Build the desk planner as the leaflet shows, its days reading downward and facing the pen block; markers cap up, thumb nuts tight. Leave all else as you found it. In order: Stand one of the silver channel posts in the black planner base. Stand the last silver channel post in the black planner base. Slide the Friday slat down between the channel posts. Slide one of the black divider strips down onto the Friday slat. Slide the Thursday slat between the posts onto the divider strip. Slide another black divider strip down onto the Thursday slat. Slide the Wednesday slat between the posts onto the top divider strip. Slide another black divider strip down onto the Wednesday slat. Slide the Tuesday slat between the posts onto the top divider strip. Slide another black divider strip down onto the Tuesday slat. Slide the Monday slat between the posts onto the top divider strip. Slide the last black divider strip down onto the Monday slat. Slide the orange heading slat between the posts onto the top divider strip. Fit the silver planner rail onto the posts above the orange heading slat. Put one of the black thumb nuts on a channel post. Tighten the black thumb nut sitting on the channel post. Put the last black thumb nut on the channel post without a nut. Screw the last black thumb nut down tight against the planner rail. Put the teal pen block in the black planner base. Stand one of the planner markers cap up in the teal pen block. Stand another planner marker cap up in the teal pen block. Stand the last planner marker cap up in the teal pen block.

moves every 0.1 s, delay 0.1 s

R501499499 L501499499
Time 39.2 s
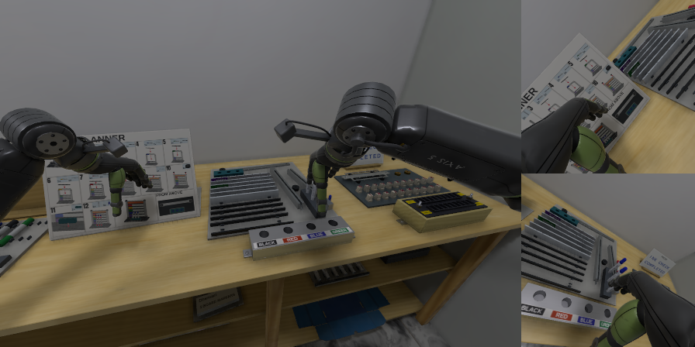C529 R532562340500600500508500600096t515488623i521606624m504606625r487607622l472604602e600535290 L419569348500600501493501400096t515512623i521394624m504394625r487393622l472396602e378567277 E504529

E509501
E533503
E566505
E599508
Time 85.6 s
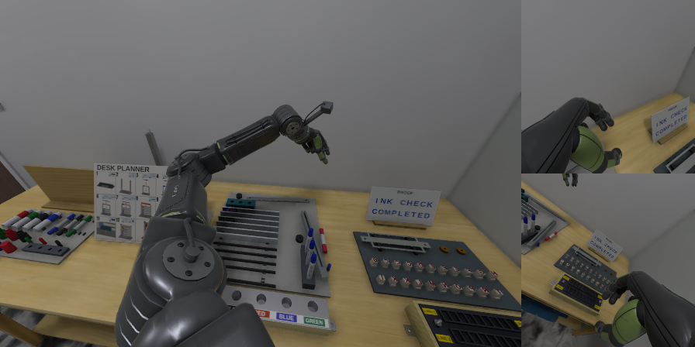C533 R625563254500600500522500597036t515521624i524572625m506573625r490540566l478539560e609557170 L555574393556582487472505404036t515479624i523428625m506427625r490460566l479461560e450566353 E558533

hold
hold
hold
hold
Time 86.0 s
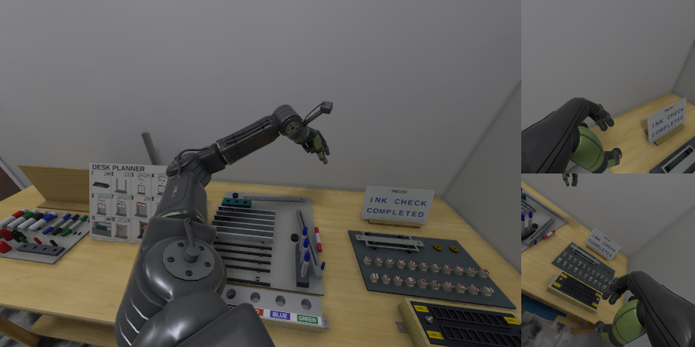C533 R625562254500600500522500597036t515521624i524572625m506573625r490540566l478539560e611557170 L555574393557581487472505404036t515479624i523428625m506427625r490460566l479461560e453566352 E558533

hold
hold
hold
hold
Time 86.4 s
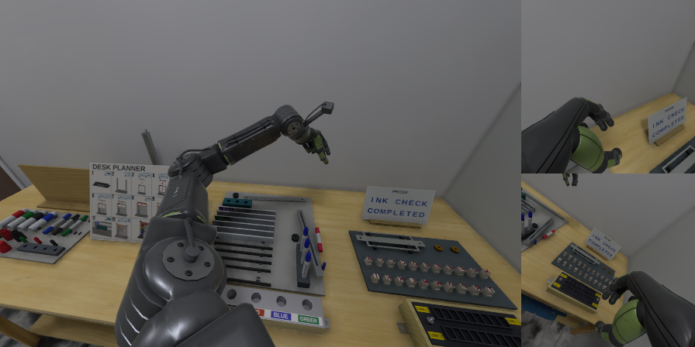C533 R626563254500600499522501597036t515521624i524572625m506573625r490540566l478539560e611557170 L556574394557581487472505404036t515479624i523428625m506427625r490460566l479461560e453566352 E558533

hold
hold
L499505497500504500500
L498513495501509501500
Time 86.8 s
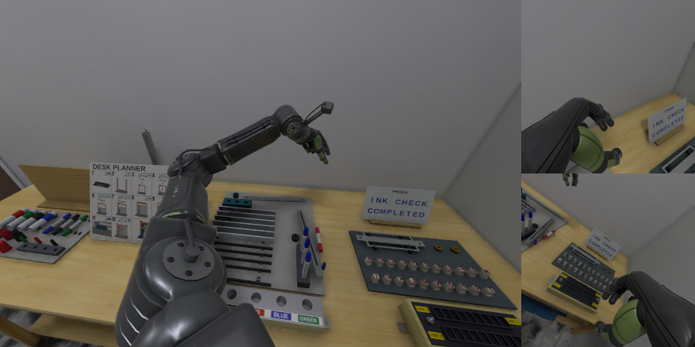C533 R625562254500600499522501597036t515521624i524572625m506573625r490540566l478539560e612557170 L556574393557581487471505404036t515479624i523428625m506427625r490460566l479461560e454566352 E558533

L495523493502515502500
L493532491502521503500
L491541489502527503500
L491546487502530503500
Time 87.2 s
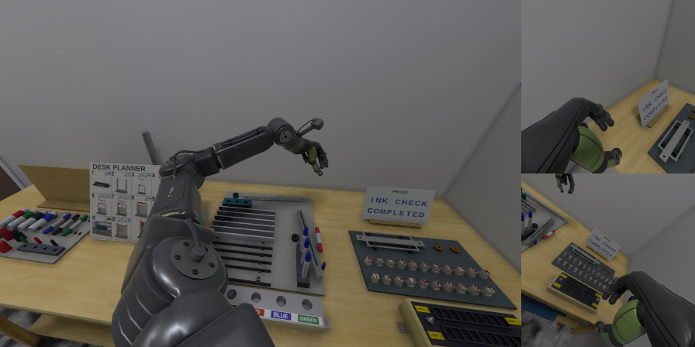C533 R625562254500600500522500597036t515521624i524572625m506573625r490540566l478539560e611557170 L553587390549584475447505415036t515479624i523428625m506427625r490460566l479461560e449566351 E558533

L491548487503532504500
L492549486503533504500
L491550484503534504500
L491549484503533503500
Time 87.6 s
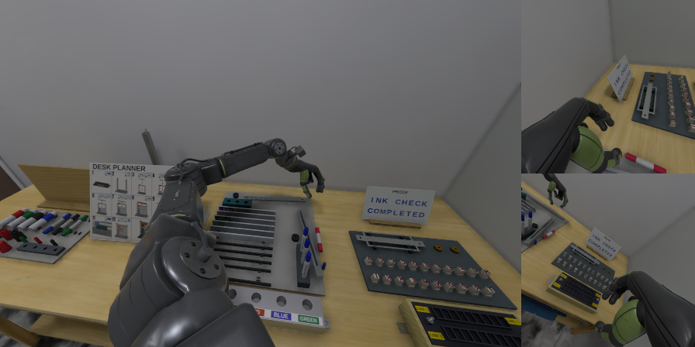C533 R626562254500600500522501597036t515521624i524572625m506573625r490540566l478539560e611557170 L549609384527587460414504449036t515479624i523428625m506427625r490460566l479461560e450571350 E558533

L492543486502529503500
L494535488502524503500
L496524491502517502500
L497516494502512501500
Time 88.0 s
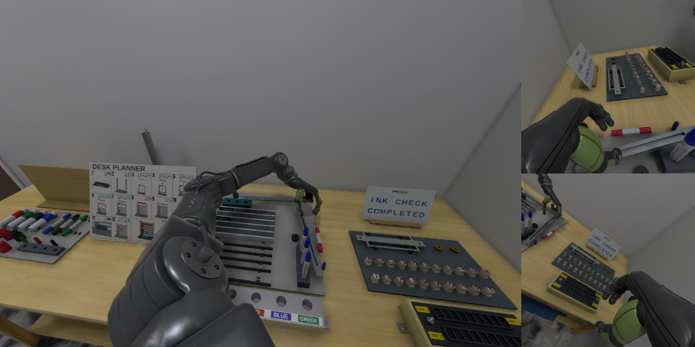C533 R625562254500600499522501597036t515521624i524572625m506573625r490540566l478539560e611557170 L545627379506589455401501487036t515479624i523428625m506427625r490460566l479461560e460581350 E558533

L497507497
L499501498
hold
hold
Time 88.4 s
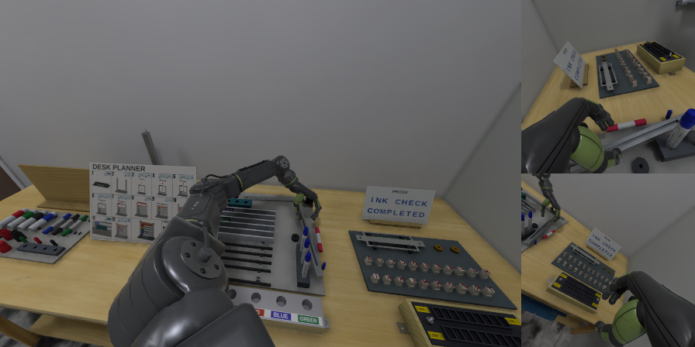C533 R625562254500600499522501597036t515521624i524572625m506573625r490540566l478539560e611557170 L544631378503590456400500495036t515479624i523428625m506427625r490460566l479461560e463584350 E558533

Li500499500
Lt500493499i500502500m500503499r500500499l500499499
Lt500498500i500501500m500502500r499500500l500499500
Lt500491499i500504500m500504500r500500499l500500499
L499500499t500502501i500499501m500499501r500500501l500500501
L499506498501501501500t500493499i500504499m500503499r500499499l500500499
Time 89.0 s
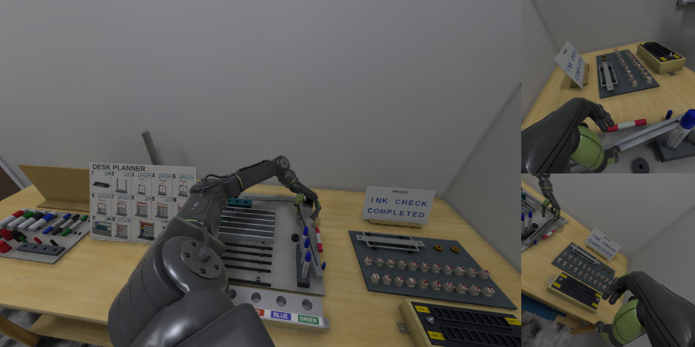C533 R625562254500600499522501597036t515521624i524572625m506573625r490540566l478539560e611557170 L544631378503590456400500495030t515475624i523430625m506430625r490460566l479461559e463584350 E558533

L500513498t500504501i500499500m500499500r500500501l500500501
L500518498
L500521498
L499519498501499501500
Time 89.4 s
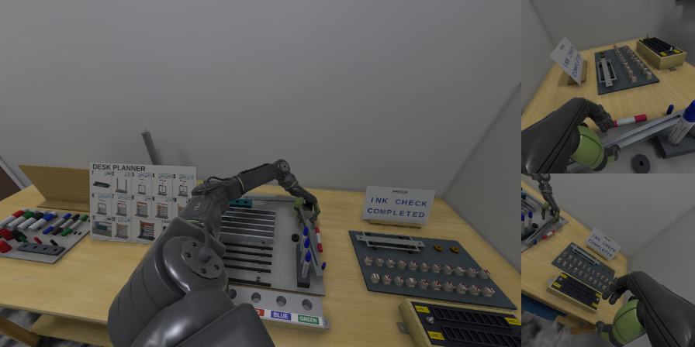C533 R625562254500600499522501597036t515521624i524572625m506573625r490540566l478539560e611557170 L544636378501590457400499496030t515475624i523430625m506430625r490460566l478461560e465586350 E558533

L499516499
L500513498
L500509498e504502500
L499504499e502499501
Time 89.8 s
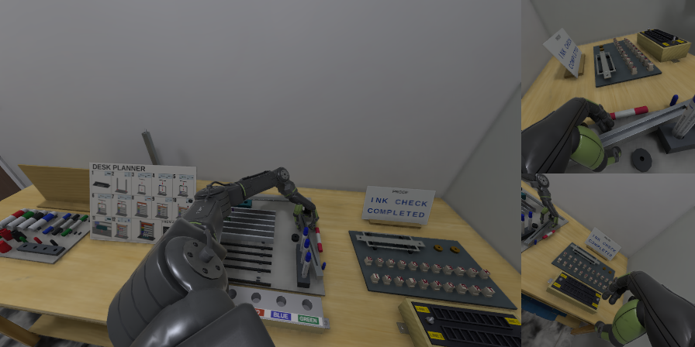C533 R625562254500600499522501597036t515521624i524572625m506573625r490540566l478539560e611557170 L544644378501590457400498495032t515477625i523429625m506430625r490460567l478461560e466589349 E558533

hold
hold
hold
Lt500494500i500504500m500504500
hold
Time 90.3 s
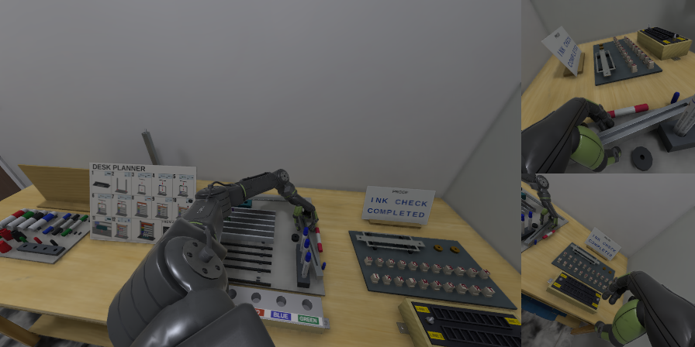C533 R625562254500600499522501597036t515521624i524572625m506573625r490540566l478539560e611557170 L544645378501590457400498495032t515477625i523429625m506430625r490460567l478461560e466589349 E558533

Lt500494500i500505500m500504500
Lt500495500i500505500m500504500
Lt500496500i500505500m500504500
Lt499500500i500502500m500504500
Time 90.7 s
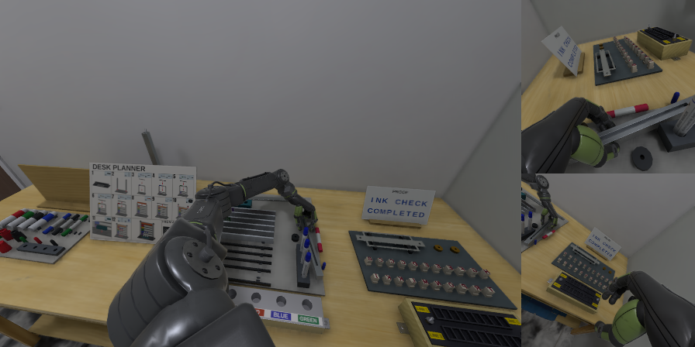C533 R625562254500600499522501597036t515521624i524572625m506573625r490540566l478539560e611557170 L544645378501590457400498495020t515470625i523435626m506435625r490460567l478461560e466589349 E558533

Lt500490497i500504499m500503499r500500499l500500499
L500499499t502479493i499508497m500507497r500500497l501500497
Lt503471489i498512496m500511495
Lt503473490i498512496r500500497l501499497
Li498513496m499512495r500500497l501500497
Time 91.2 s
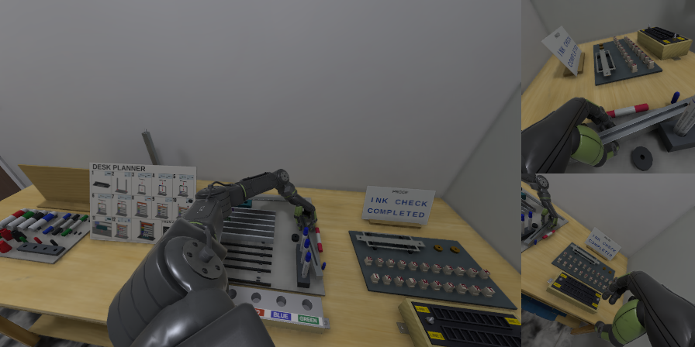C533 R625562254500600499522501597036t515521624i524572625m506573625r490540566l478539560e611557170 L544646378501590457400498495016t515468624i523436625m506436625r490460564l479461557e466589349 E558533

Lr500500497l500500498
Lt503474489r500500497l500500498
hold
Lr500499497l500499498
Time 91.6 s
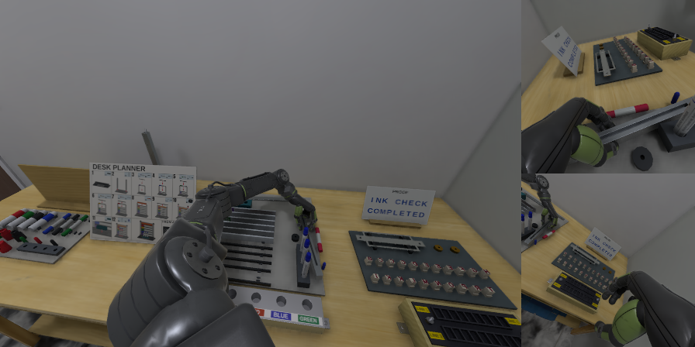C533 R625562254500600499522501597036t515521624i524572625m506573625r490540566l478539560e611557170 L544645378501590457400498495016t515467624i523436625m506436625r490460560l479460555e466589349 E558533

L500496499
L500490499
L500481499i499514495m500513494r500499498l500499498
L499471499
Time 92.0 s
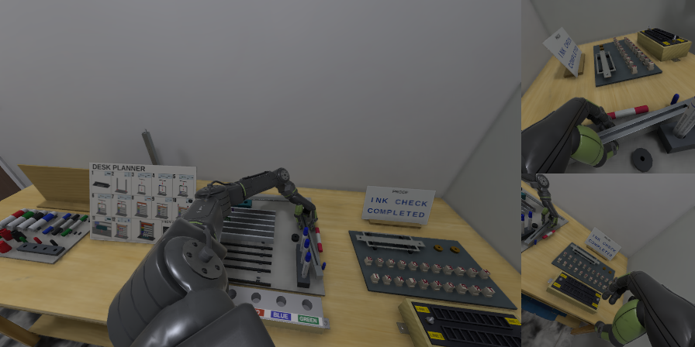C533 R625562254500600499522501597036t515521624i524572625m506573625r490540566l478539560e611557170 L544643378501590457400498495016t515467624i523436626m506436625r490459558l479459553e466588349 E558533

L500461498
L500451499r499499499
L500447498
L500445499
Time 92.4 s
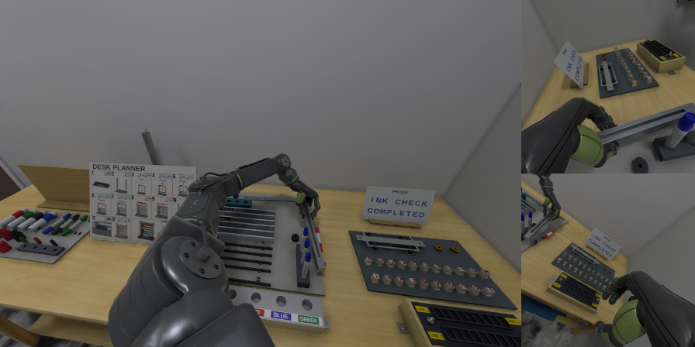C533 R625562254500600499522501597036t515521624i524572625m506573625r490540566l478539560e611557170 L544626378501591458400499495016t516468624i524437625m506437625r490458556l478459551e462582351 E558533

L500445499
L500445499
L500445498e506482505
L500445498e509482505
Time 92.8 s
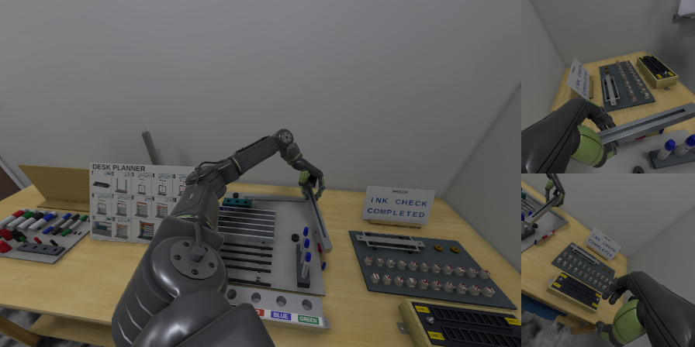C533 R625562254500600499522501597036t515521624i524572625m506573625r490540566l478539560e611557170 L544602378501591458400499495016t516468624i524437625m506437625r490458556l478459551e462575353 E558533

L498446499500500501500e511483504
L496446501502498502500
L489452506507494506500
L479464511513488512500
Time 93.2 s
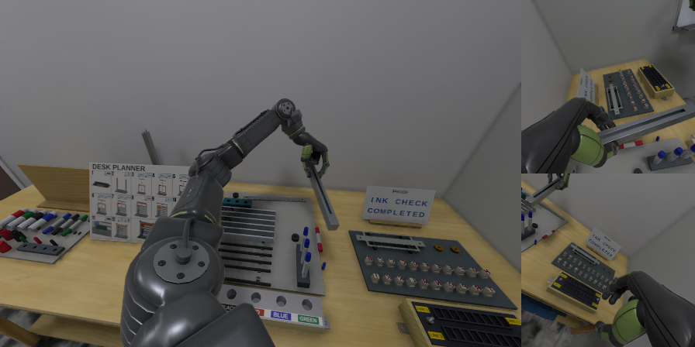C533 R625562254500600499522501597036t515521624i524572625m506573625r490540566l478539560e611557170 L543579379500592460400496492016t516468624i524437625m506437625r490458556l478459551e466567354 E558533

L471477515517484516500
L469488517519483518500
L469494518519483518500
L469496517519483518500
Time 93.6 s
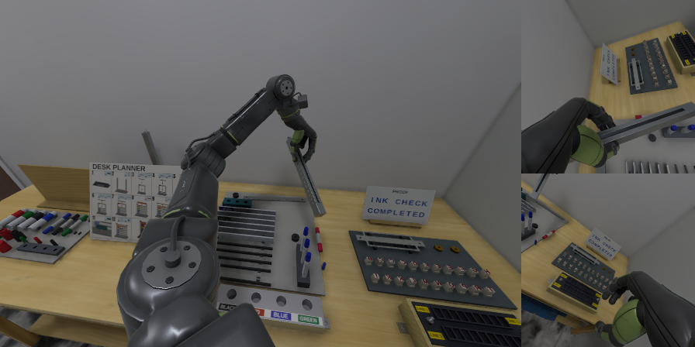C533 R625562254500600499522501597036t515521624i524572625m506573625r490540566l478539560e611557170 L530572387483597483409478466016t516468624i524437625m506437625r490458556l478459551e462560355 E558533

L469497518520483519500
L470497518520483519500
L470497518519483519500
L470498518519483518500
